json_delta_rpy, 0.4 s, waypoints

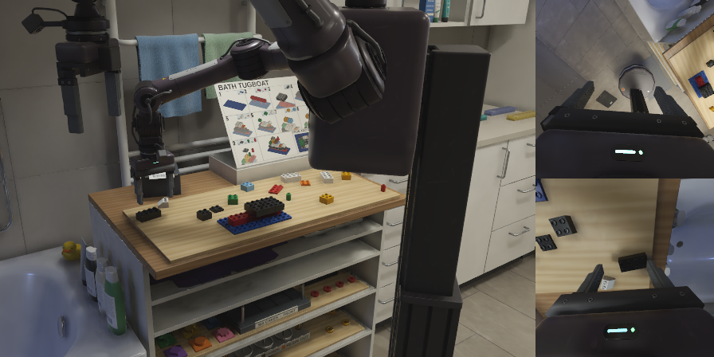R 603 -267 79, 0 0 -100, 68 74 -1, 78. L 470 209 424, 0 0 -100, 0 -100 0, 110. Base. Camera 29 937 618, 19 -92 -35, -98 -21 1

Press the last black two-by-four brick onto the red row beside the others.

{"right": {"position": {"x": 25.5, "y": 5.7, "z": -12.4}, "rotation": {"roll": 0.2, "pitch": -0.3, "yaw": 7.3}}, "left": {"position": {"x": 0.1, "y": 0.7, "z": -0.2}}}
